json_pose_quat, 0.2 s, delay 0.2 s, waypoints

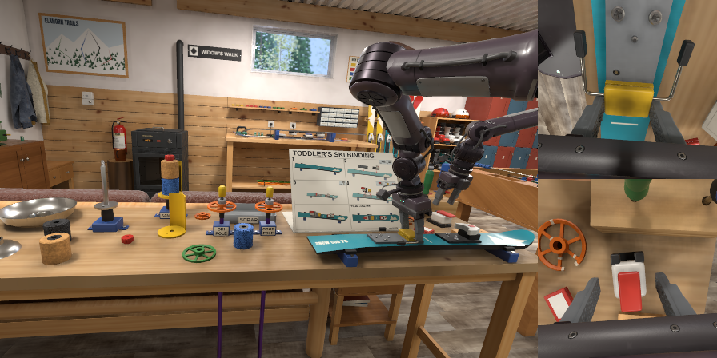R 539 -347 95, 24 -4 -97, -19 -98 0, 66. L 432 -4 69, -8 -23 -97, 94 -34 0, 51. Base. Camera -4 725 385, 85 -46 -24, -46 -88 6
{"right": {"position": [0.539, -0.347, 0.095], "rotation": [0.010, 0.988, -0.092, 0.122], "gripper": 0.066}, "left": {"position": [0.432, -0.004, 0.069], "rotation": [0.071, 0.811, 0.572, -0.102], "gripper": 0.051}, "base": [0.000, 0.000, 0.000]}

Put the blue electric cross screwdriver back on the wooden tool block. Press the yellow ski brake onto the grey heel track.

{"right": {"position": [0.538, -0.348, 0.075], "rotation": [0.011, 0.988, -0.092, 0.122]}, "left": {"position": [0.434, -0.005, 0.071], "rotation": [0.070, 0.808, 0.576, -0.098], "gripper": 0.041}, "base": [0.000, -0.001, 0.000]}
